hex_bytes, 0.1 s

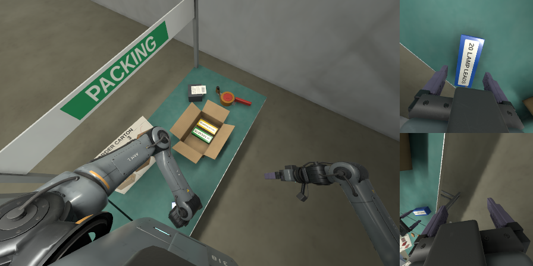R 390 725 38, -31 95 1, 95 31 -3, 94. L -86 847 -120, 0 100 0, -10 0 99, 84. Base. Head 22 69. Camera 1729, 0 93 36, 100 0 0

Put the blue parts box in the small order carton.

8008008008008008000007FE8098BC8008008001AA800800800800800
